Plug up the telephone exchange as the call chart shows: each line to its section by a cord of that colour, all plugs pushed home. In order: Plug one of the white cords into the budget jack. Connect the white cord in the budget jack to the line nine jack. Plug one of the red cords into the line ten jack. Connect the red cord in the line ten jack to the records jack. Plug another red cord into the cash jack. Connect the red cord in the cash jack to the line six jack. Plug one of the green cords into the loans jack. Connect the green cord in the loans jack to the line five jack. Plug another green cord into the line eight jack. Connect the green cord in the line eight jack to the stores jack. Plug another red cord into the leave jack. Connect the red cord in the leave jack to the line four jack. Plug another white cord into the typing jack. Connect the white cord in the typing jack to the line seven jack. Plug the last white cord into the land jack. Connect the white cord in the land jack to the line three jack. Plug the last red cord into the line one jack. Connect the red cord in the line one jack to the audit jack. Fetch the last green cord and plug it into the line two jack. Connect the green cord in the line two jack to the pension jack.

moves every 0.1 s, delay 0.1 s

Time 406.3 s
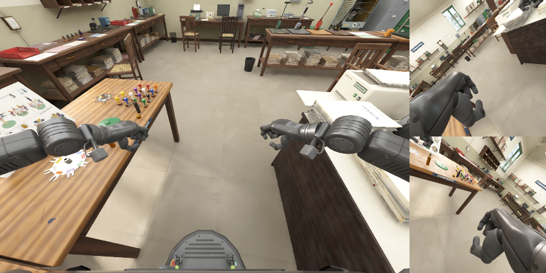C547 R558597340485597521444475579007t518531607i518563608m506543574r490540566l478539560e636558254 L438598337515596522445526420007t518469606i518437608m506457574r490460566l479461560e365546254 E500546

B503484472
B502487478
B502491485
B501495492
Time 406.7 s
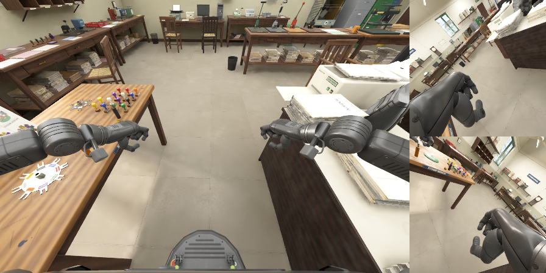C547 R558597340485597521444475579007t518531607i518563608m506543574r490540566l478539560e635558256 L438598337515596522445526420007t518469606i518437608m506457574r490460566l479461560e364546252 E500546

hold
hold
hold
hold
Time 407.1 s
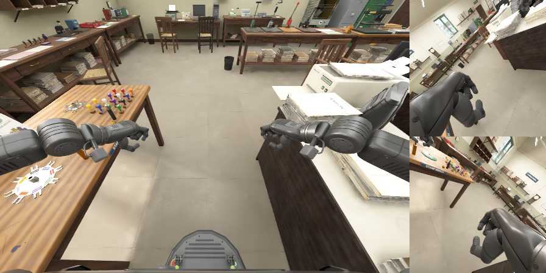C547 R558597340485597521444475579007t518531607i518563608m506543574r490540566l478539560e635558256 L438598337515596522445526420007t518469606i518437608m506457574r490460566l479461560e364546252 E500546

hold
hold
hold
B504500500
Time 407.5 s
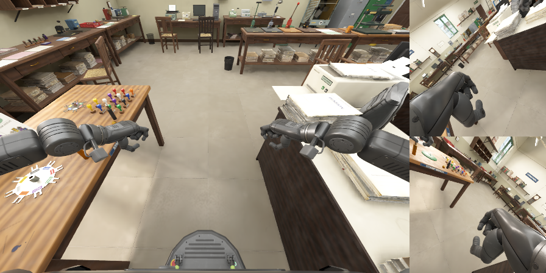C547 R558597340485597521444475579007t518531607i518563608m506543574r490540566l478539560e635558256 L438598337515596522445526420007t518469606i518437608m506457574r490460566l479461560e363546252 E500546

B508500500
B513500500
B517499500
B522499500
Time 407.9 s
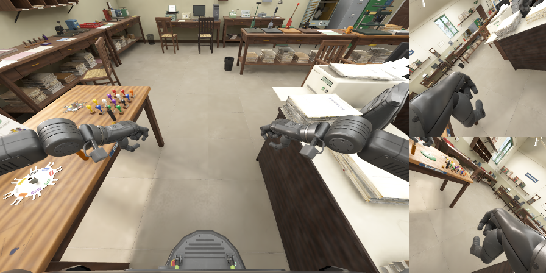C546 R558597340485597521444474579007t518531607i518563608m506543574r490540566l478539560e635558258 L438598337515596522446527421007t518469606i518437608m506457574r490460566l479461560e364546254 E500546

B526499500
B530499500
B534499500
B538499500
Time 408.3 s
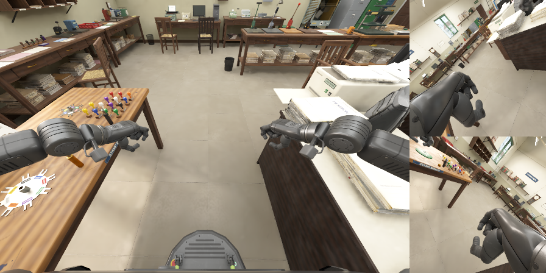C547 R558597340485597521444475579007t518531607i518563608m506543574r490540566l478539560e635558259 L438598337515596522445527420007t518469606i518437608m506457574r490460566l479461560e364546254 E500546

B542499500
B546499500
B549499499
B551498499
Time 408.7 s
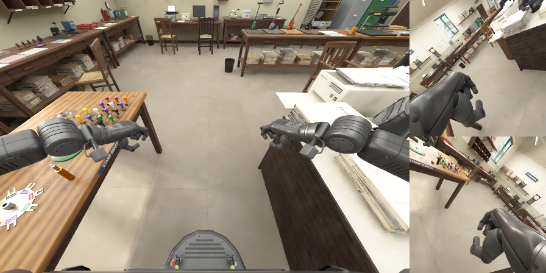C547 R558597340485597521444475579007t518531607i518563608m506543574r490540566l478539560e635558260 L438598337515596522446527420007t518469606i518437608m506457574r490460566l479461560e364546255 E500546

B554498500
B558498500
B561498500
B563498500
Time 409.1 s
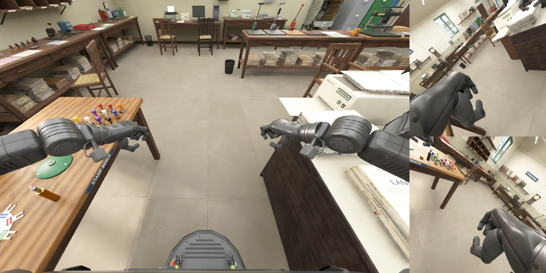C546 R558597340485597521444474579007t518531607i518563608m506543574r490540566l478539560e635558260 L438598337515596522445527421007t518469606i518437608m506457574r490460566l479461560e364546256 E500546

B565498500
B567498500
B568498500
B569498500
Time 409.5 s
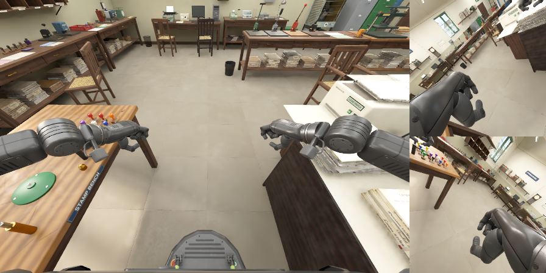C547 R558597340485597521444475579007t518531607i518563608m506543574r490540566l478539560e635558260 L438598337515596522445526420007t518469606i518437608m506457574r490460566l479461560e364546255 E500546

B571498499
B571498499
B572498500
B572498500
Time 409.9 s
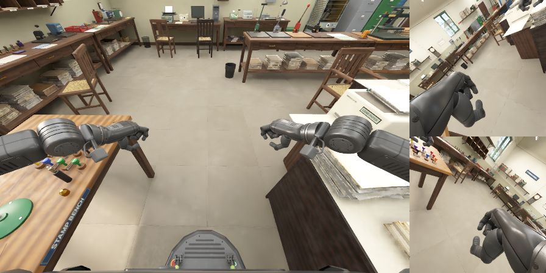C547 R558597340485597521444475579007t518531607i518563608m506543574r490540566l478539560e635558260 L438598337515596522445527420007t518469606i518437608m506457574r490460566l479461560e364546256 E500546

B572498500
B573498500
B570498500
B571497499
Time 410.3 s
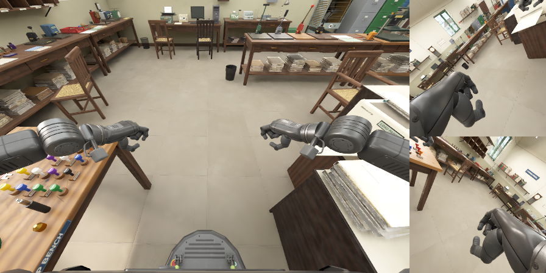C547 R558597340485597521444475579007t518531607i518563608m506543574r490540566l478539560e635558260 L438598337515596522445526420007t518469606i518437608m506457574r490460566l479461560e364546256 E500546

B569497500
B568498500
B566498500
B565498499
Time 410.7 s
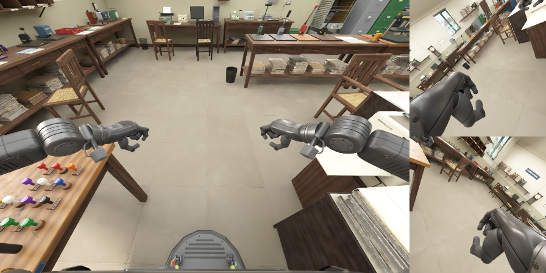C547 R558597340485597521444475579007t518531607i518563608m506543574r490540566l478539560e635558260 L438598337515596522445526420007t518469606i518437608m506457574r490460566l479461560e363546255 E500546

B562498500
B560499500
B557499500
B554498500
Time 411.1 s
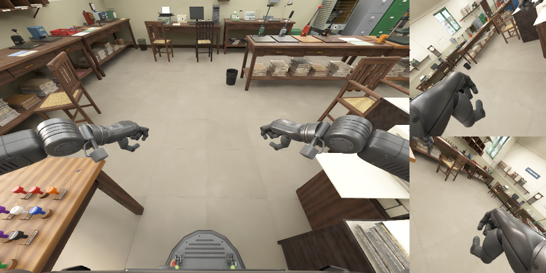C547 R558597340485597521444475579007t518531607i518563608m506543574r490540566l478539560e635558259 L438598337515596522445526420007t518469606i518437608m506457574r490460566l479461560e363546254 E500546

B551498500
B547499500
B544499499
B540499500
